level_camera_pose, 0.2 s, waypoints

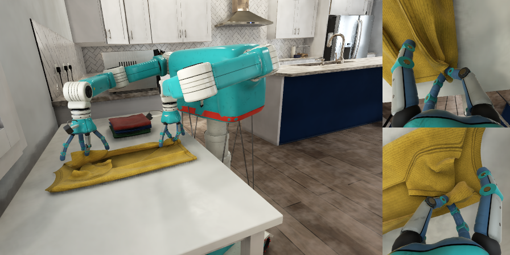R -392 309 704, -5 100 -9, -70 3 71, 0, tips 0 -3 123, 75 0 122, 0 9 122, -75 0 121. L -98 335 860, 0 100 -1, -83 0 56, 0, tips 0 6 123, 75 0 122, 0 -6 122, -75 0 122. Base. Camera 374, -2 32 95, 100 6 0
R402577426495600491430503571000t500500500i500500500m500500500r500500500 L476584465500600499417500556000t500500500i500500500m500500500r500500500 B500500500

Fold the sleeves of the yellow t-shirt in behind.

R402580425496599490426503567000t500530472m500462461 L476585464500600499413501549000t500471475m500538461
